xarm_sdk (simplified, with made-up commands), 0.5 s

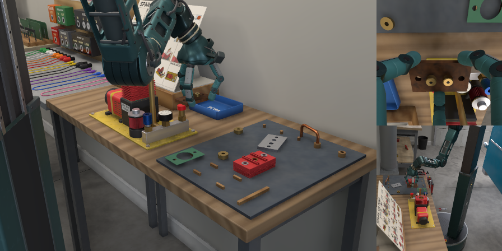R 242 399 125, 0 0 -100, -99 -15 0, 65, tips 0 -37 153, 32 19 154, -42 24 153. Base. Camera 253 -648 468, -3 93 -38, 100 2 -3
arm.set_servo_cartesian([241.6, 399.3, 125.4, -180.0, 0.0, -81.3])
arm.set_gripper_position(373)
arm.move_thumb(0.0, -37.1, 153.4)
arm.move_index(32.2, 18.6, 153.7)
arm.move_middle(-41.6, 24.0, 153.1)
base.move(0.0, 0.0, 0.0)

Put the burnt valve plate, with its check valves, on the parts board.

arm.set_servo_cartesian([299.5, 357.7, 35.0, -179.3, 0.1, -81.8])
arm.set_gripper_position(287)
arm.move_thumb(0.0, -35.1, 153.0)
arm.move_index(29.6, 16.8, 153.2)
arm.move_middle(-31.5, 18.5, 151.8)
